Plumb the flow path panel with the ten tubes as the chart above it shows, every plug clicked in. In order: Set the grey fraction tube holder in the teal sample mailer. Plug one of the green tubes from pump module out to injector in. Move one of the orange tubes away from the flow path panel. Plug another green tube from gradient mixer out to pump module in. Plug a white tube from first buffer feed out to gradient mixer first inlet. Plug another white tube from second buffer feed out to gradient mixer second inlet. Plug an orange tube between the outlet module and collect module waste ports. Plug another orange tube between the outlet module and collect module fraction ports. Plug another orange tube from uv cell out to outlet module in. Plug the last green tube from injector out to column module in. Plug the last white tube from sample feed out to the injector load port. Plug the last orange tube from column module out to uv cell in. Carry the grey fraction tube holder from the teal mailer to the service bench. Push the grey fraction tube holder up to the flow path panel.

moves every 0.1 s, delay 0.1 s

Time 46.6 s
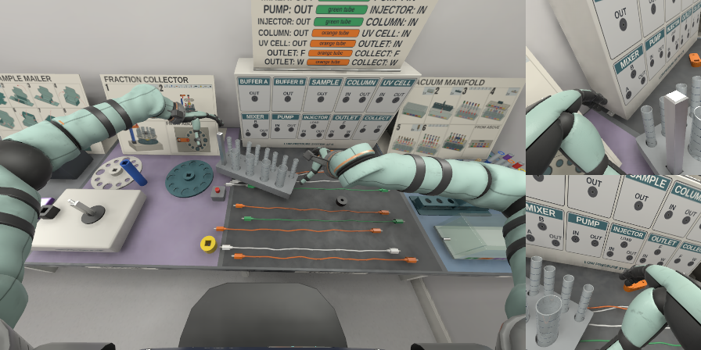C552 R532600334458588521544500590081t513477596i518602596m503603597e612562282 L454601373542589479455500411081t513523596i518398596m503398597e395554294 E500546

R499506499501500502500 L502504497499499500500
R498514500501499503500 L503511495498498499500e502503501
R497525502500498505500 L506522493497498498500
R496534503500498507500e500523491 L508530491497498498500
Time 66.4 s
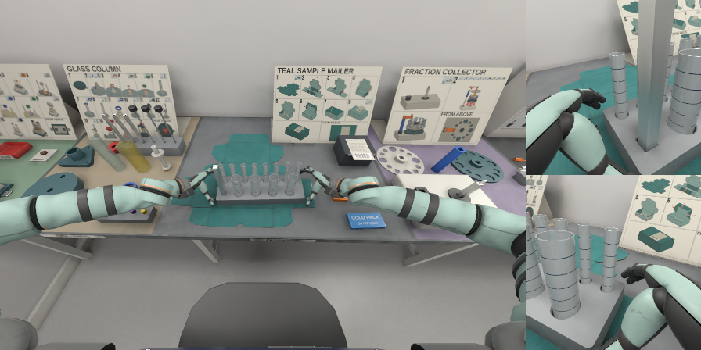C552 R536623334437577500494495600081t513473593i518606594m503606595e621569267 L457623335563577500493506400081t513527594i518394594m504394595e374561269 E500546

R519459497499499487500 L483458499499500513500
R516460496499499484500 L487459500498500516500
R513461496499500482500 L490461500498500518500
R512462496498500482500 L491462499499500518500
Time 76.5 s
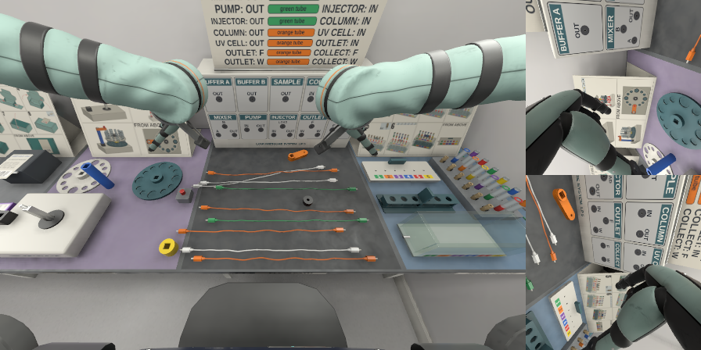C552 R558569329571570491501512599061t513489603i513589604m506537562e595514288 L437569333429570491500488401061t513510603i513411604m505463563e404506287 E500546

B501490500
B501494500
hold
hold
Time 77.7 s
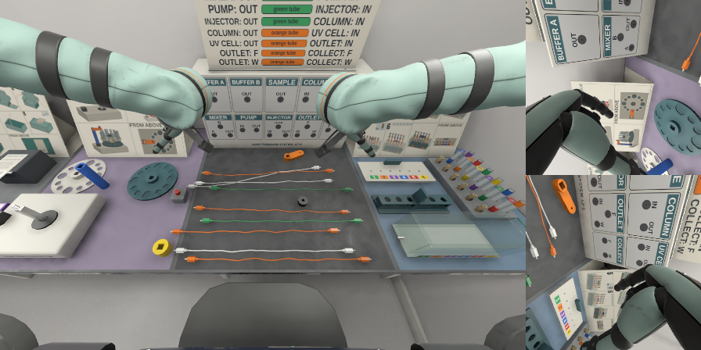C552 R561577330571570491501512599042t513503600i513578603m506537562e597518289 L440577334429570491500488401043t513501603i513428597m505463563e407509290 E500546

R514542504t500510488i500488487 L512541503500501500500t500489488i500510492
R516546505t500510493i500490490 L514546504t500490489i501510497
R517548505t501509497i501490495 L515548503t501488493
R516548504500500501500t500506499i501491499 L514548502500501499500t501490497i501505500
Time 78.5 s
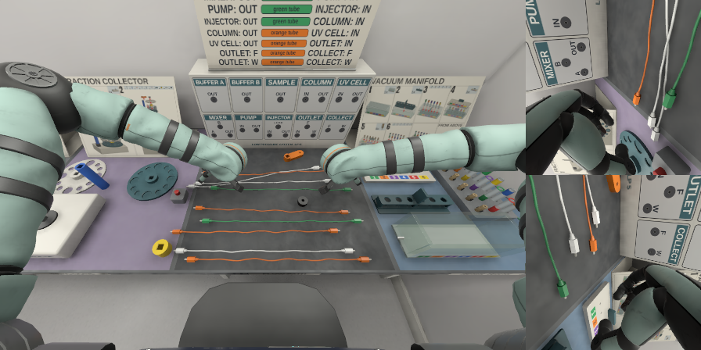C552 R575618335571570489502513599017t513518591i514558592m506537562e603545291 L452618338429570491499487401017t513482591i514442592m505463563e424535306 E500546

R508526501t501504500 L507526501t501498500
R504514501t500504499i500495498 L504514500t501496499i501505498m500500499
R502505500t501501500i500500499 L501505499t500498500i500501500
Rt500502499i500497499 Lt500497499i500503499
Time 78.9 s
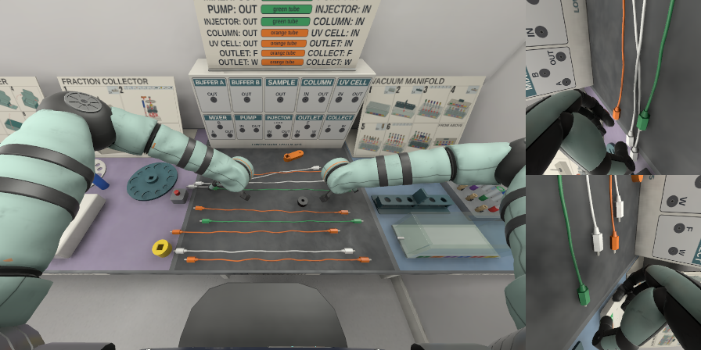C552 R577625336571570490502513599013t514521590i514556591m506537562e604550291 L453624338429570492498487401013t514479590i514444591m505463562e427542307 E500546

Rt500500501i499502501 Lt500499500i500498501
Ri500502501 L500499499
R499499499 L500500499
R499501499500501500500i500501500 L500504498500502500500t500501500
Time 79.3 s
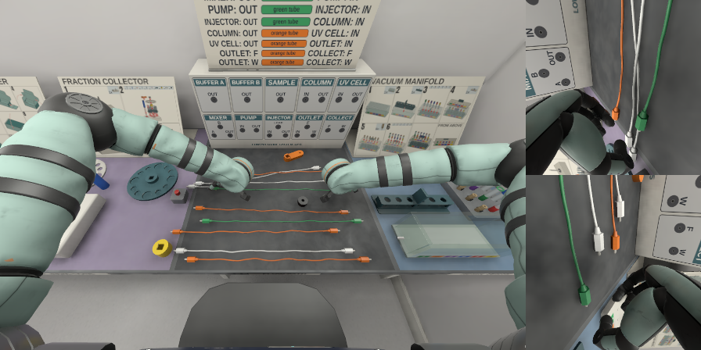C552 R577625336570570490502513599014t514521591i514558592m506537562e604550291 L453625338429570492498487401013t514478590i515443592m505463562e427542307 E500546

R498504499t500500499 L499510497500504500500
R497509499 L499515497501504500500
R497513499 L499517497501503500500
R498512499 L499514495500502500500
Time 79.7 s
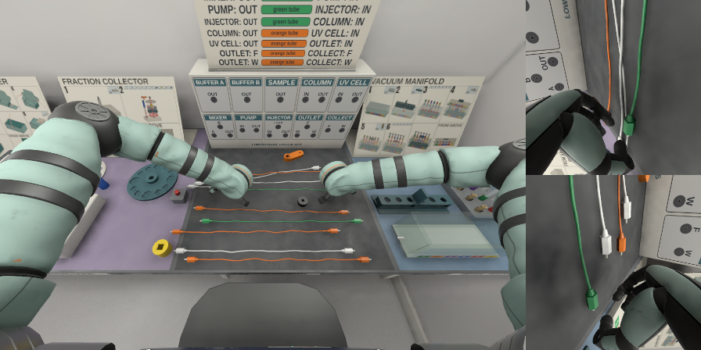C552 R576630336570570489503513599013t514521590i514558591m506537562e602554292 L453632337429570496493487401014t514479590i515443592m505463562e427547308 E500546

R499511499 L499509493
R499508499 L499504489
R499506499 L499500488
R499505499 L499500491
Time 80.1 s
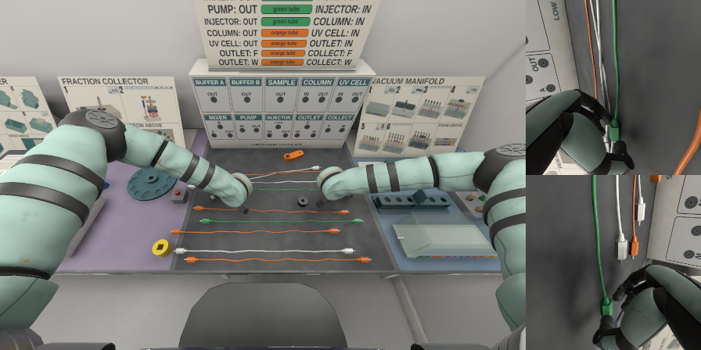C552 R576634336570570489503513599013t514521590i514558591m506537562e601557293 L453634334429570497492487401014t514479590i515442592m505463562e427549308 E500546

R499503499 L499502495
L499502497
hold
R500500499
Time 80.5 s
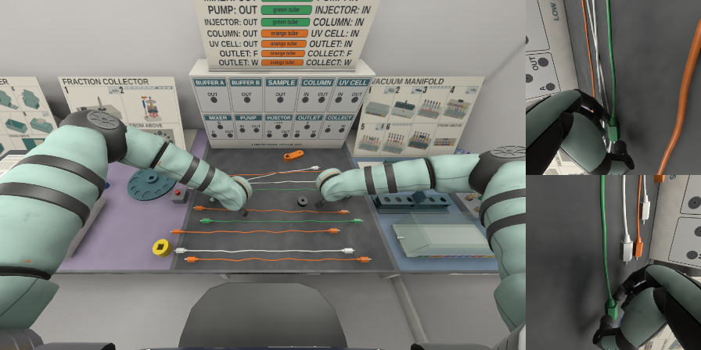C552 R576635336570570489502513599013t514521590i514558591m506537562e601558293 L453635333429570497492488401014t514479590i514442591m505463562e427549308 E500546

Li500501500
Rt500502501i500498501 Lt500498500i500503500
Rt501504501i501496501 Lt501495500i501505500
hold
Rt500503500i500495500 Li500505500
Ri501495500 Li500505500
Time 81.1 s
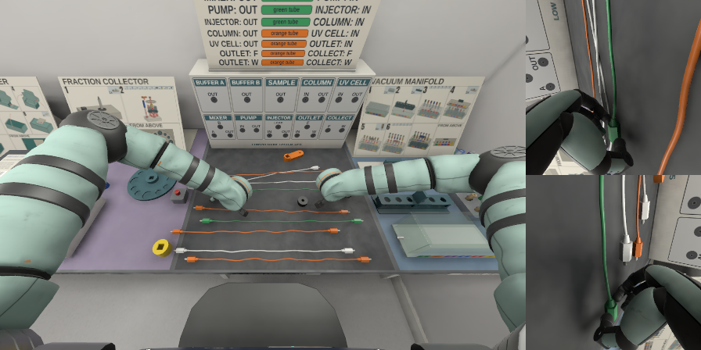C552 R576635336570570489502512599009t515525591i515555591m506537562e601558293 L453635333429570497492488401009t515475590i514445591m505463562e427549308 E500546

Rt500502499i501495500 Lt500499500
Rt500502500i500496501 Lt500499500i501505500
Rt500502500i500495501 Lt500498500
Rt500499499i500499499 Lt500501500i500501500
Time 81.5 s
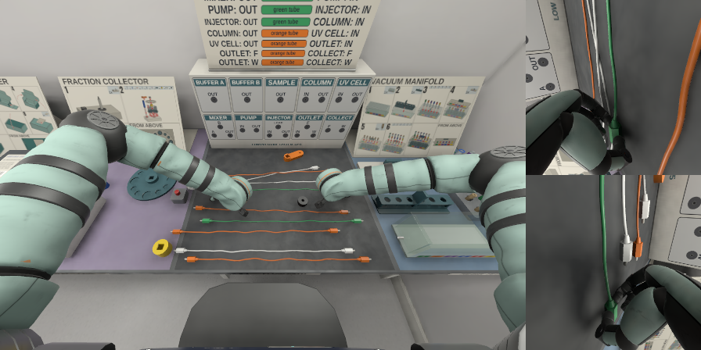C552 R576635336570570490502512599005t514527591i515551592m506537562e601558293 L453635333429570497492488401005t515474590i515448591m505463562e427549308 E500546

Rt501502498i501497498m500500498 Lt500498499i500503499
Rt501506496i501494496m500500497 Lt500495498i501506498m500500497
Lt501493497i502508497
Rt500507498i501493498m500500497 Lt501493497
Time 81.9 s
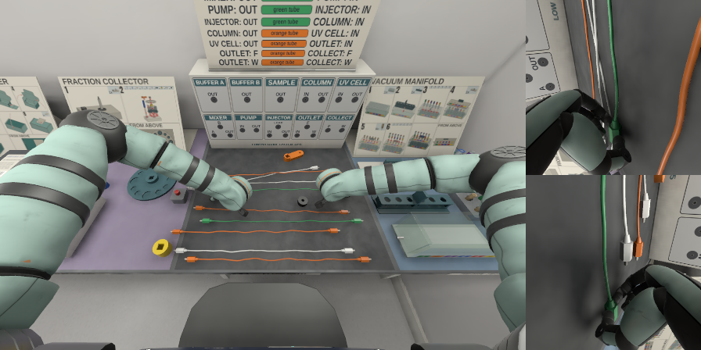C552 R576635336570570489502513599004t515527590i515550590m506537560e601558293 L453635333429570497492488401004t515473590i515450591m505463560e427549308 E500546

Lt501493497i501507497m500500497
Rm500500497
Rt501508497 Lm500500497
Ri502492497m500500497 Lt501493497m500500497
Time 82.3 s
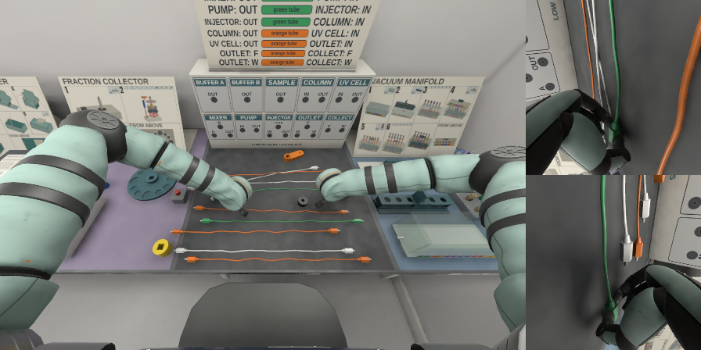C552 R576635336570570489502513599003t515527590i515549591m506537556e601558293 L453635333429570497492487401003t514472590i515450591m505463557e427549308 E500546

hold
R500499498 L500499499
R499494498m500501498 L500494499m500499498
R498488499 L501488499
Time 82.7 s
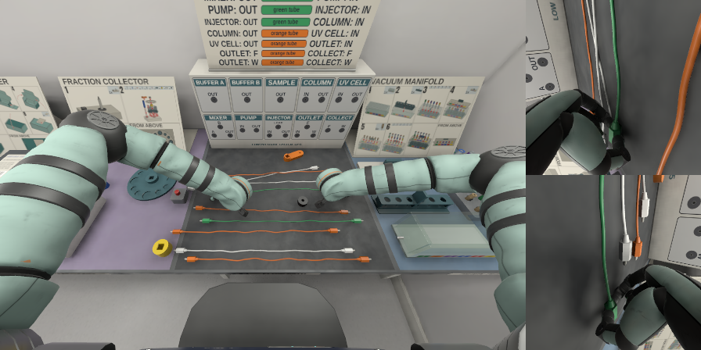C552 R576634336570570489502513599003t515528591i516549592m506537554e601557293 L453634333429570497492487401003t515472590i515450591m506463554e427549308 E500546

R498484499t501507497i500494497 L501484499t501495497i501505498
R498484498t500504498i499496498 L501484498t500497498i500503499
R499489499t500503498i499497498 L500490498m500500501
R499495499m500499501
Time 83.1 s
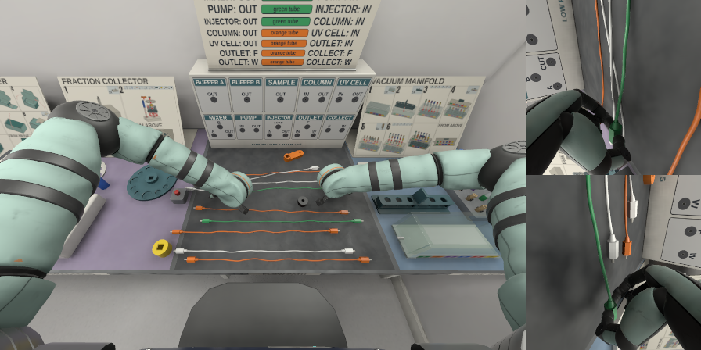C552 R575628336570570489502513599004t515527591i515549592m506538553e602554292 L454629332429570497492487401004t515473590i515451591m505462553e427545308 E500546

L500499500
hold
hold
hold
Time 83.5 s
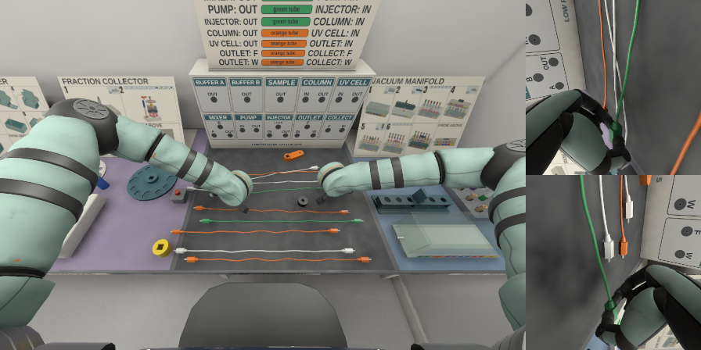C552 R575628336570570489502513599004t515527590i515549591m506537554e602554292 L454629333429570496492487401004t515473590i515451591m505462554e427545307 E500546

R497496499499498500500t501506498i501495498m500500501 L500496499500501500500t501494498i501505498
R493493501499496499500t500507497i501494497m500501500 L501493500500503501500t501493497i501506497
R488487502499492498500t500508497i501493497 L502489502499506502500
R483482503498488498500m500500499 L504484503498508502500t501492497m500500499
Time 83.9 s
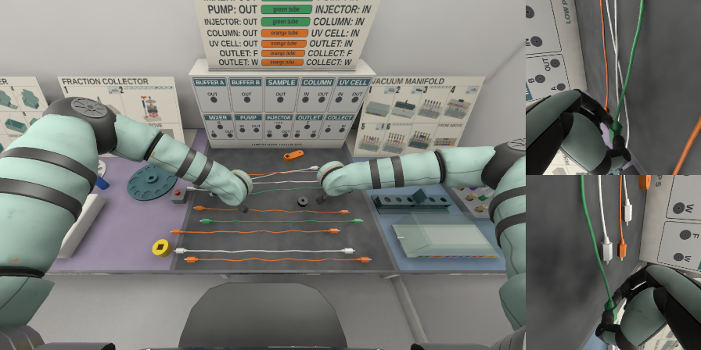C552 R572626337572569493496514599004t515527590i515549591m506538554e601552293 L454626333428569499488486402004t515473590i515451591m505462554e426543307 E500546

R479479505498485498500t501508497m500500499 L505479504497511503500
R476477505498484498500 L505476506495513504500
R475475505497483497500 L506475506494514505500
R475476506497482497500 L507474506494514506500
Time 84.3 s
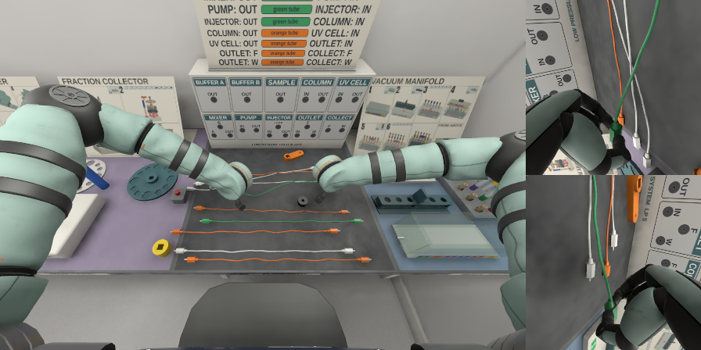C552 R564618339574567506476518595004t515527591i515549592m506538553e599547294 L457618336425566507473479406004t515473591i515451591m505462553e424537306 E500546

R476478506497483497500 L507474506493514506500
R476479506497483497500 L507475507492513506500
R475482506497483497500 L507478506491513506500t500492496i501507497
R474484506498483498500 L506479506491514506500t501490495i502509496
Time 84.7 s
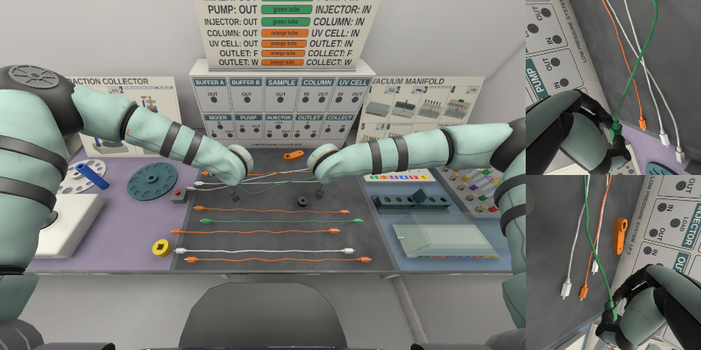C552 R551608344573564525450525583004t515527591i515549592m506538553e597543296 L460606340421559517455464419004t515473591i515451591m506462553e422531305 E500546

R474486506498483498500 L506481507492514505500t500491496i501508497
R474488506497483497500 L507484507492514504500t501490495i502509496
R474490507497483497500e491494505 L507485507493514503500t501489494i502510495
R473492507497482498500t500508496i501492496e490495505 L507486507494514502500t501490495i502508496
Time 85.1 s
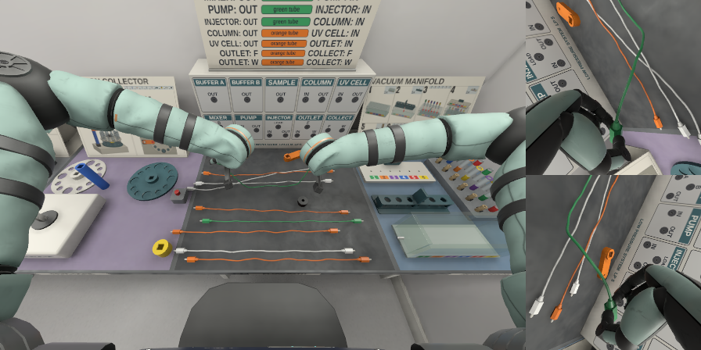C552 R541603347568562539433530568004t515527591i515549592m506538553e593540298 L463600343422557526443453433003t515473591i516451591m506462553e419528304 E500546

R473494507498482498500t501510495i502491495 L506489507495514501500t501489494i500510494
R472495507498483498500t501508496i502492496 L506491507496513499500t501490495i500509495
R472497507497483497500t501510495i502491495 L507492507497513498500t501491495i501507496
R472497507497482497500t500508496i501492496 L507493507498514498500t501492496i501506497
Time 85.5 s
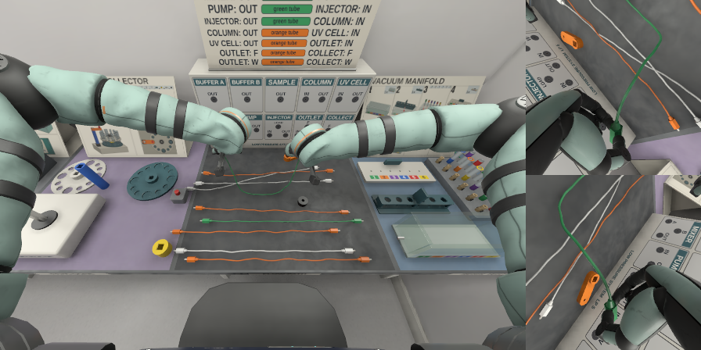C552 R527601352557562554418536544003t515527591i516549592m506538553e588540300 L467595348430559539429448452003t515473591i516451591m506462553e416528302 E500546

R472498507497482498500t500510495i501491495 L506495508500514497500
R473499508498483498500t501511494i502490494 L506496508501514496500
R473500510498483498500t501513493i502488493 L506498507501514496500
R473502513497483498500t501514493i501487492 L507498507501514496500
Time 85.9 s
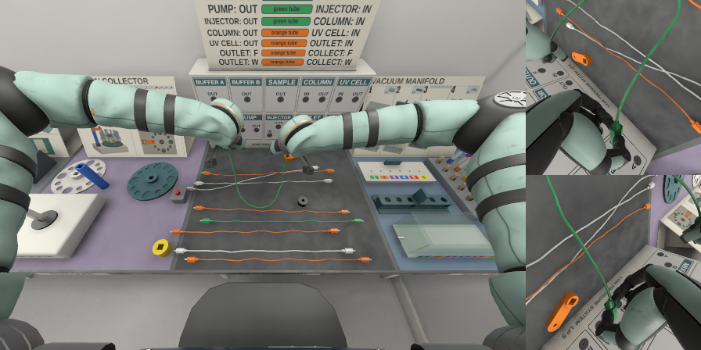C552 R514601356543562565411541519003t515528590i519548592m506538553e582541303 L471594352443562553418452469004t515473591i515451591m506462553e411531301 E500546

R475510521498484498500t502515492i500486491 L507498508502514496500
R480518529498487498500 L507499508502514497500
R489525535499492499500 L507499508501514498500
R497529537t502516491i503486491 L506499507501514498500
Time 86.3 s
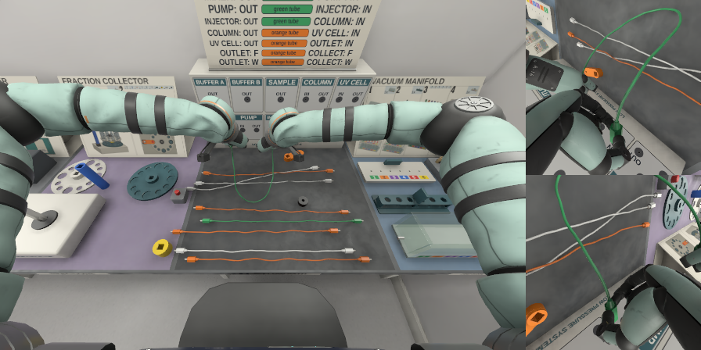C552 R506609369532564570410544501003t515527591i515549592m506538553e573547306 L474594356458564565411456486004t515473591i515451591m506462553e407535300 E500546

R501526535 L506498506501512499500
R501518531 L505498504501509499500
R501509523 L504499502500506500500
R501503514 L502499501500504500500
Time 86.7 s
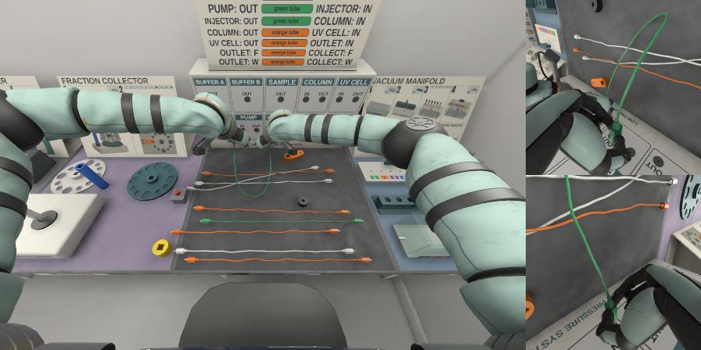C552 R505618382531564570410544501003t515528591i516549592m506538553e563555307 L476594359468563571410457498004t515473591i515451591m506462553e406536299 E500546

R502500506 L502498500500502500500
Rt502512494i502489494 L501498499
R501499498t501507496i501493496m500500499
hold
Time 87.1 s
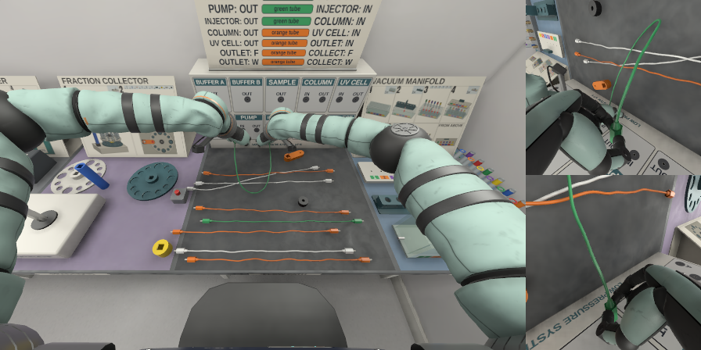C552 R506618385532564570410544501003t515528591i516549592m506538553e562557307 L477594359470564571410457500004t515473591i515451591m506462553e406536300 E500546

hold
hold
hold
hold
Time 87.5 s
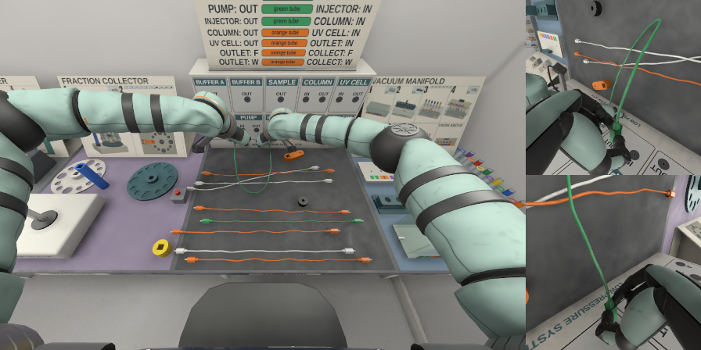C552 R506618385532564570410544501004t515527591i515549592m506538552e562557307 L477594359470564571410457500004t515473591i515451591m506462553e406536300 E500546

hold
R501497501
R501497503
R501498502
R501498501
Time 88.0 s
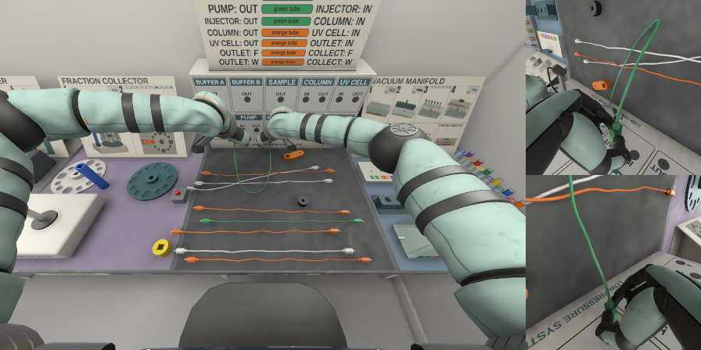C552 R506618386532564570410544501004t515527591i515549592m506538552e561557307 L477594359470564571410457500004t515473591i515451591m506462553e406536300 E500546

R501498501
R501498502
R501498502
R500498501
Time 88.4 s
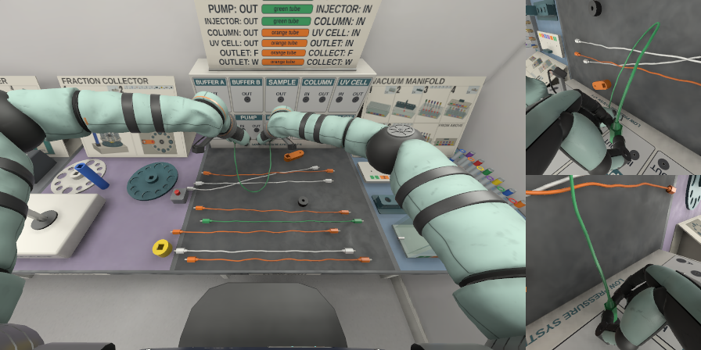C552 R506618388532564570410544501004t516527591i515549591m506538552e560557307 L477594359470564571410457500004t515473591i515451591m506462553e406536300 E500546

R501498502500498500500t500509496
R501497502500497500500t500510495i502492495
R501498501503496500500t500512495i502490495
R501499501508496500500t500513494i502489494e506498500
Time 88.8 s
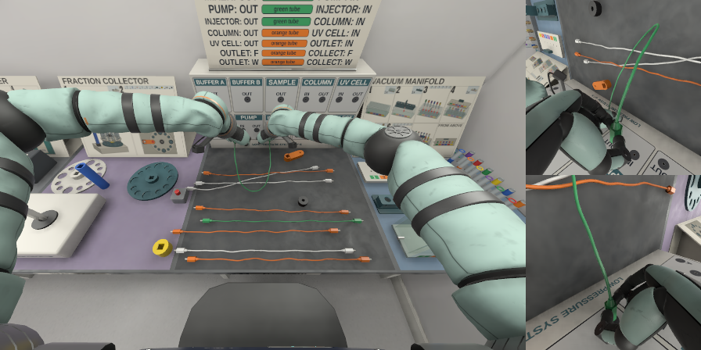C552 R506618389529562573410544498004t517527590i516548591m506538552e560558307 L477594360470564571410457500004t515473591i515451591m506462553e406536300 E500546

R502499500512494500500t500515493i502488493
R502499500515493499500t499516492i502486492
R501499500516493500500
R501499499515492500500
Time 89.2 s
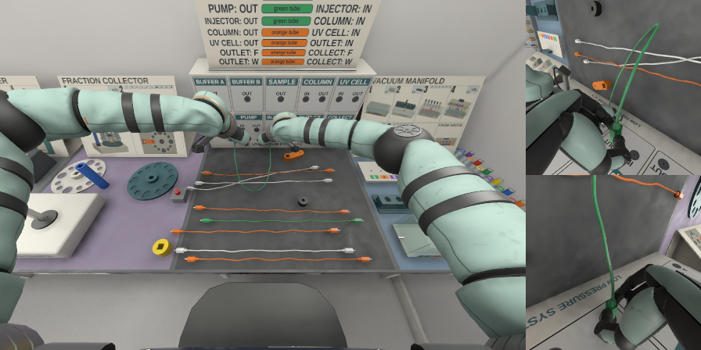C552 R506617389522546586410545499003t516527591i516549591m506538552e566559306 L477594360470564571410457500004t515473591i515451591m506462553e406536300 E500546

R501499499513493500500i502486491
R501499500511495500500
R500498500507497500500
hold
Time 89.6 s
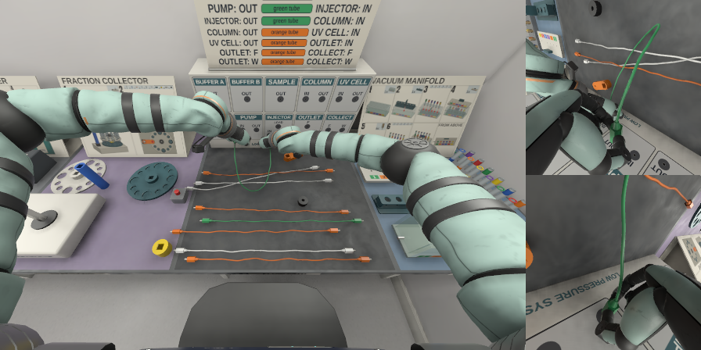C552 R505617389515533593411545499003t516528591i516549591m506538552e570565304 L477594360470564571410457500004t515473591i515451591m506462553e406536300 E500546

hold
hold
hold
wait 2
R501499501500499500500t502522486i504480485m500500501
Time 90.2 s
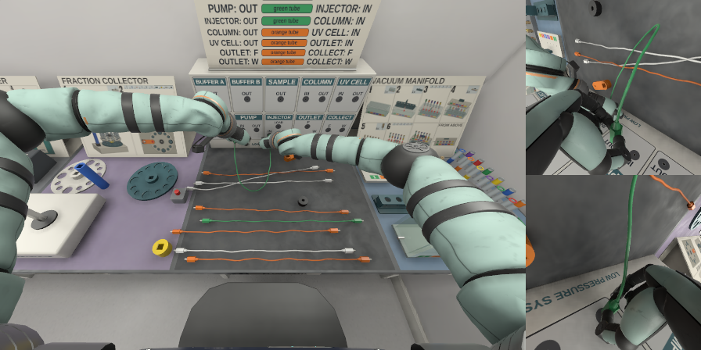C552 R505617389514531594411545499003t516528591i516549591m506538552e571565304 L477594359470564571410457500004t515473591i515451591m506462553e406536300 E500546

Rt503525483i505478482
R501499502t503526482i505477481
R501499504
R501499504
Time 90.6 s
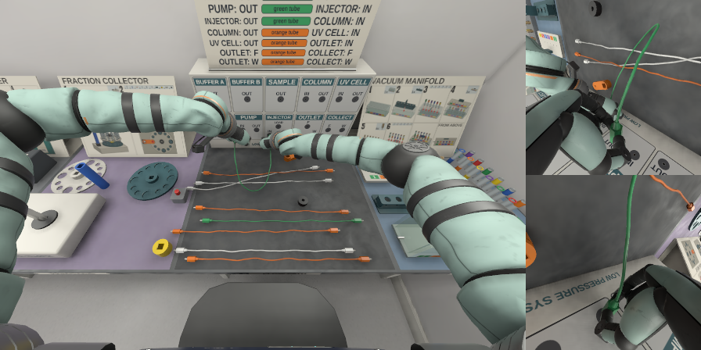C552 R506617390514532594411545498003t517528591i515549591m506538553e571565305 L477594360470563571410457500004t515473591i515451591m506462553e406536300 E500546

R501499505
R501500506500500499500
R501500506500500492500
R501500505500500485500
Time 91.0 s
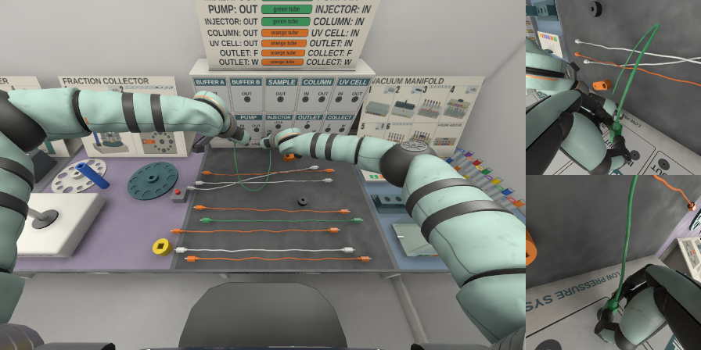C552 R506617391516530594415552498003t517528591i515549591m506538553e568564306 L477594360470563571410457500003t515473591i515451591m506462553e406536301 E500546

R500499504500500482500
R501499504500501482500
R501499505500501481500
R501499505500500482500
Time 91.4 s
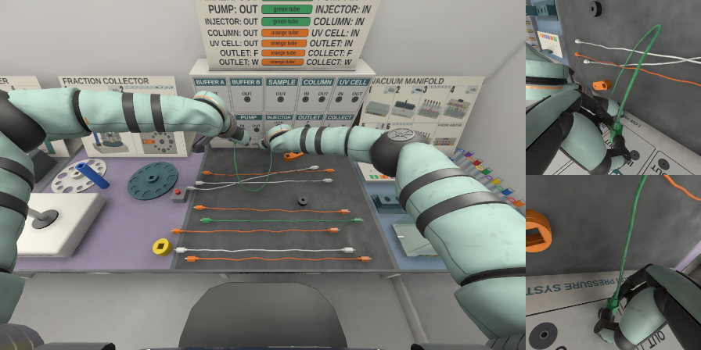C552 R506617391523526594429571498003t518528591i515549591m506538553e560558308 L477594360470563571410457500003t515472591i515451592m505462553e406536301 E500546

R501499505500500489500
hold
hold
hold
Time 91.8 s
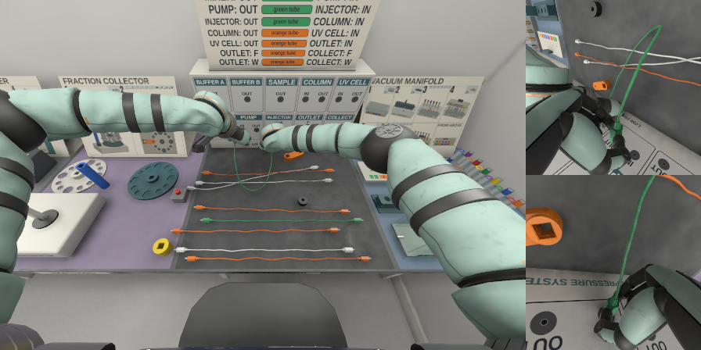C552 R506617391525524594436577498003t518528591i515549591m506538553e557557308 L477594360470563571410457500003t515472591i515451592m506462553e406537301 E500546

hold
hold
R500499500
hold
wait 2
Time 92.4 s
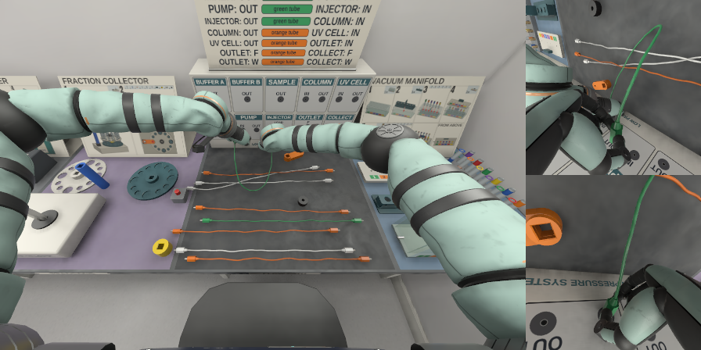C552 R506617390526523594437577498003t518528591i515548591m506538553e557557307 L477594360470564571410457500003t515472591i515451592m506462553e406536300 E500546

R500498499
Lt500493497i501507496
hold
hold
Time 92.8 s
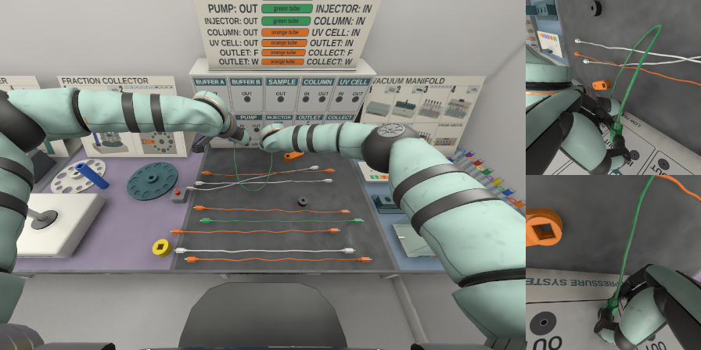C552 R506617390526523594437577498003t517528591i515548592m506538553e558556307 L477594360470564571410457500003t515473591i515451592m506462553e406536300 E500546

hold
R500498499
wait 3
Rt500517490i503485490
Rt500503499i501497499
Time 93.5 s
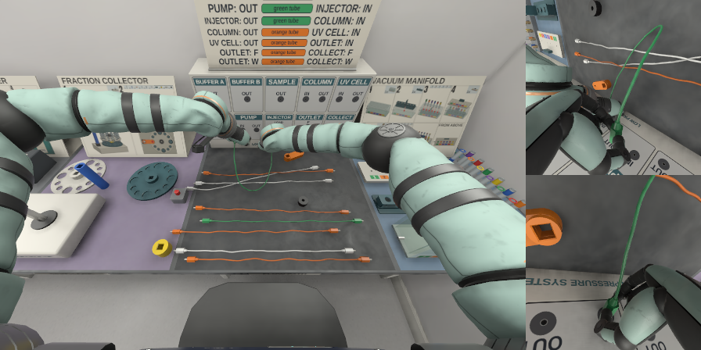C552 R506617390526524594437577498003t518528591i515548592m506538553e558556307 L477594359470564571410457500003t515473591i515451592m506462553e406536300 E500546

Rt500499500i500501500
Rt500498500i499502500
Rt500498500i499502500
R501499499t500497500i500502500
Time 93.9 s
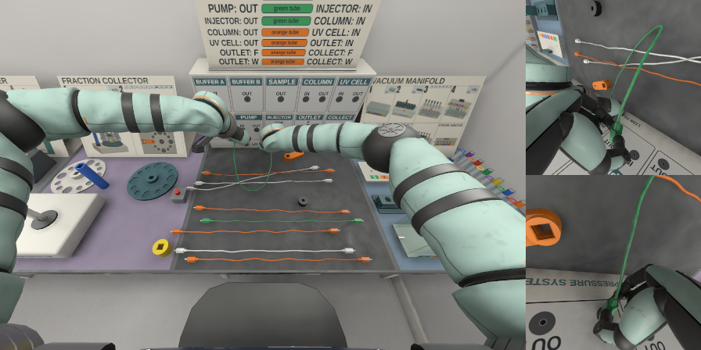C552 R506617390525523594437577498005t518526591i515550592m506538553e558556307 L477594359470564571410457500003t515473591i515451592m506462553e406536300 E500546

Rt499495500i500505500m500499503
Rt498497500m500499506
Rt497499500i499503500m500499506
Rm500500505
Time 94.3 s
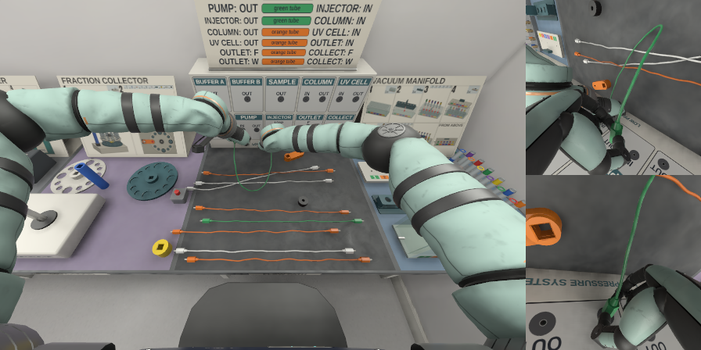C552 R506617390525523594437577498011t516522591i515555592m506537558e558556307 L477594359470564571410457500003t515473591i515451592m506462553e406536300 E500546

Rt499501500m500500504
hold
R501498499
R502498502500500502500
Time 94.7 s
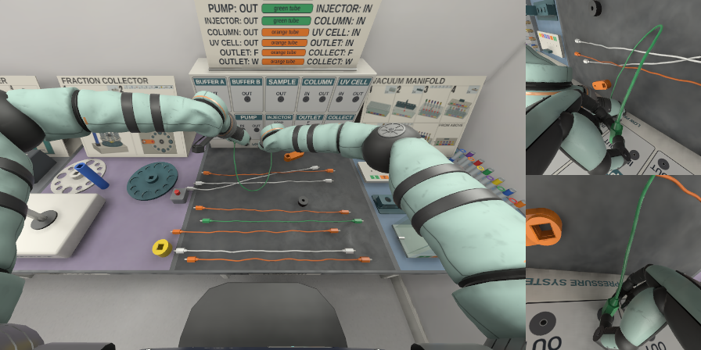C552 R506617390525524594437577498010t515523591i514555592m506536562e558556307 L477594359470564571410457500003t515473591i515451592m506462553e406536300 E500546

R502499503500500504500
R501499499500500506500
R501498494501500508500
R501498491501501512500
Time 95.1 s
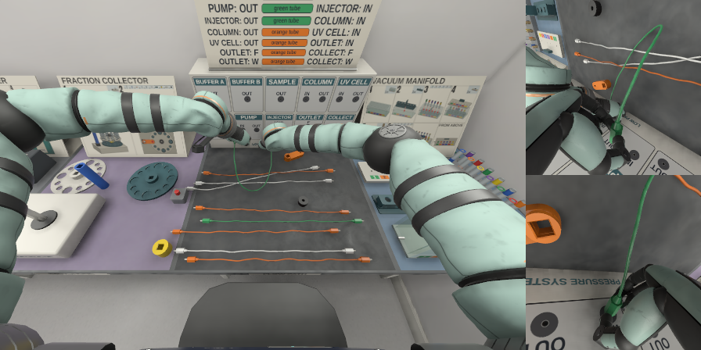C552 R506617391524525594431573498010t515523591i514555592m506536562e561557307 L477594359470564571410457500003t515473591i515451592m506462553e406536300 E500546

R501499491501501514500
R500499491501500515500
R500498491501500515500
R501498492501501513500
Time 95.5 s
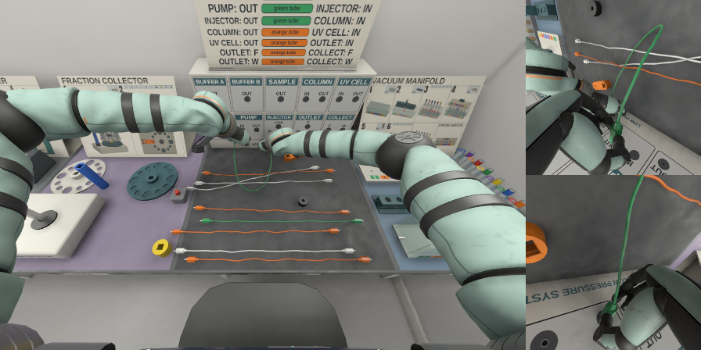C552 R506617387519529594417556500010t515523591i514555592m506536562e570563305 L477594359470564571410457500003t515473591i515451592m506462553e406536300 E500546

R501498493500501510500
R500498495500500507500
R500498497501499504500
hold
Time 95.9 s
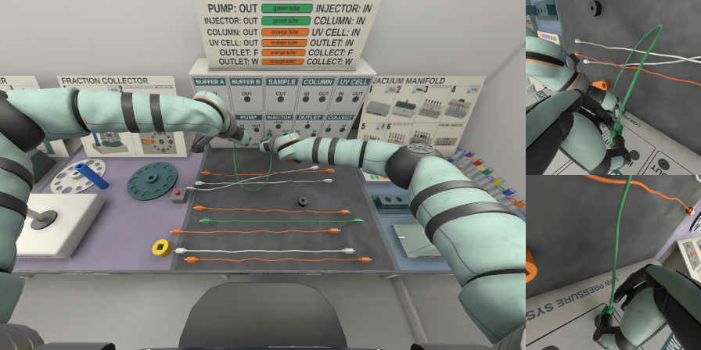C552 R506617385516531594410544500010t515523591i514555592m506536562e574566303 L477594359470564571410457500003t515473591i515451592m506462553e406536300 E500546

hold
R500499499t499502500i500498500
R500500500t500505500i501495500
Ri501495500
